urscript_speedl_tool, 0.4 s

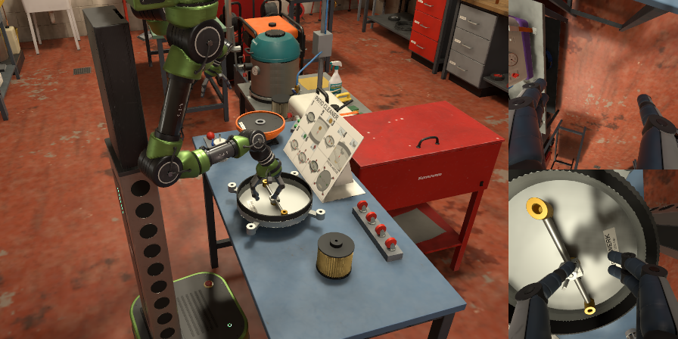R 24 995 1343, -11 99 -1, -99 -12 -10, 47, tips 0 -35 146, 12 29 147, -12 29 147. L -210 945 2174, 6 99 15, -89 12 -45, 126, tips 0 75 145, 12 -74 147, -12 -74 147. Base. Camera 1099, -1 55 84, 100 2 0

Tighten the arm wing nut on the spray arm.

speedl(in_tool([-0.072, -0.022, -0.001, 0.01, 0.03, -0.17]), a=5) # right
rq_move(170) # right
set_thumb([0.000, 0.007, -0.003]) # right
set_index([0.000, 0.000, 0.000]) # right
set_middle([0.000, 0.000, 0.000]) # right
speedl(in_tool([0.002, 0.000, -0.002, 0.00, 0.00, 0.00]), a=5) # left
rq_move(0) # left
set_thumb([0.000, 0.000, 0.000]) # left
set_index([0.000, 0.000, 0.000]) # left
set_middle([0.000, 0.000, 0.000]) # left
set_base([0.000, -0.001, -0.002])
